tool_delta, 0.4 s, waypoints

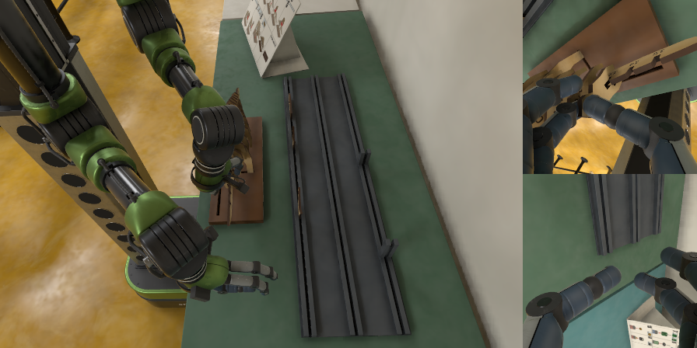R -64 643 204, 64 77 0, 77 -64 0, 23, tips 0 1 141, 12 52 147, -12 29 147. L -129 642 460, 7 89 44, -58 40 -71, 0, tips 0 -13 133, 12 -32 147, -12 -22 151. Base. Camera 810, -5 80 59, 100 7 0

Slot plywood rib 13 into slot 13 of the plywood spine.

R500500500500500500501t500500500i500500500m500500500 L503505511500500500501t500495496i500500500m500513496 B500500500
